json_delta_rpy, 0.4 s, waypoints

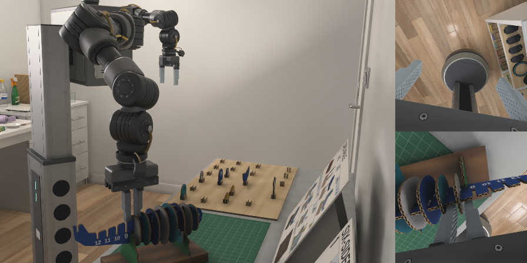R -167 -742 125, 1 0 -100, -100 5 -1, 13. L 500 168 333, 0 0 -100, 0 -100 0, 110. Base. Camera -604 -1583 515, 58 79 -20, 81 -59 3

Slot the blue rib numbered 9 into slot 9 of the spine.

{"right": {"position": {"x": 20.1, "y": 8.2, "z": 51.1}, "rotation": {"roll": -0.1, "pitch": 0.1, "yaw": -1.3}}, "left": {"position": {"x": 0.2, "y": 0.1, "z": 0.0}}, "base": {"forward": 0.0, "left": -0.1, "turn_left": 0.0}}
